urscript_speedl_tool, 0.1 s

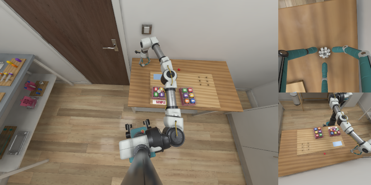R 45 870 683, -2 100 7, 67 -4 74, 46, tips 0 -29 199, 25 15 199, -26 15 199. Base. Camera 899, 0 93 36, 100 0 0

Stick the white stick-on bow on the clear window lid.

speedl(in_tool([-0.004, 0.000, 0.029, 0.02, -0.05, -0.03]), a=5)
rq_move(188)
set_thumb([0.000, 0.000, 0.000])
set_index([0.000, 0.000, 0.000])
set_middle([0.000, 0.000, 0.000])
set_base([0.000, 0.000, 0.00])
